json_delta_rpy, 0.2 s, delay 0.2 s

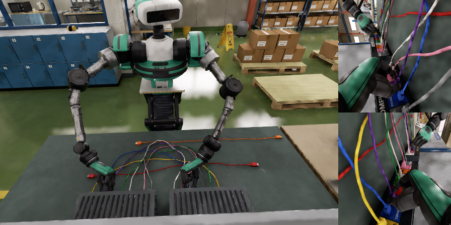R 621 -250 45, 71 2 -71, -4 100 -1, 3, tips 16 34 124, 16 58 125, 7 46 62, -10 44 55, -22 42 51. L 622 114 44, 72 -3 -69, 5 100 0, 2, tips 16 -36 124, 17 -60 126, 7 -45 63, -10 -44 55, -22 -42 51. Base. Camera 1079 38 795, -81 0 -59, 2 100 -3

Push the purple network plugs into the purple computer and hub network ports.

{"right": {"position": {"x": 2.1, "y": 0.1, "z": 0.1}, "rotation": {"roll": -0.7, "pitch": -0.4, "yaw": 1.0}, "grip": 0.00}, "left": {"position": {"x": 2.5, "y": -0.1, "z": -0.8}, "rotation": {"roll": 0.8, "pitch": 0.2, "yaw": -0.5}, "grip": 0.00}}
